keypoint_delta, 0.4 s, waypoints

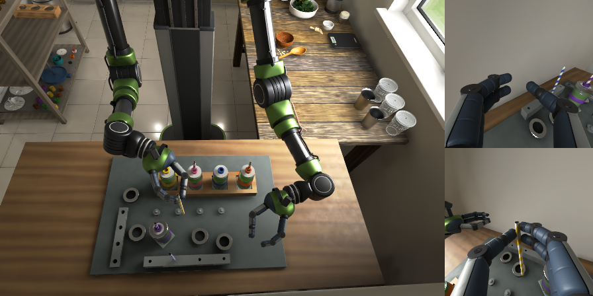R -81 660 234, 51 21 -83, -85 1 -52, 3, tips 0 -11 146, 12 9 147, -12 9 147. L 149 737 144, -56 18 -81, -82 -1 57, 24, tips 0 21 145, 12 -20 147, -12 -20 146. Base. Camera 1808, 5 86 51, 100 -6 0

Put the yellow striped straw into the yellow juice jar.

R417470639521498518531498518t500505498i500498499m500495498 L500500500497500502504500497t500500500i500500500m500500500 B500500500
